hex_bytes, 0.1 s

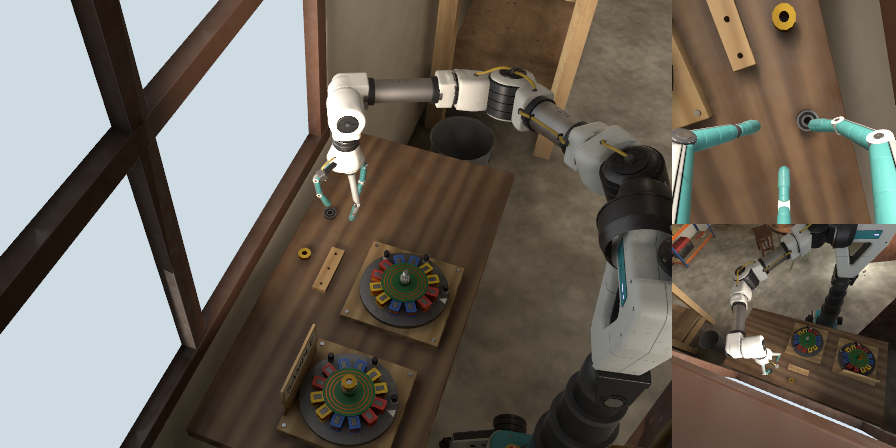R 17 1336 1163, 0 100 0, -35 0 94, 68, tips 0 -40 199, 36 21 200, -35 20 199. Base. Camera 1386, 0 77 64, 100 0 0

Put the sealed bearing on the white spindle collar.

82481D8098037FD604ADA8007DE80081C80D8007E780D800800800800
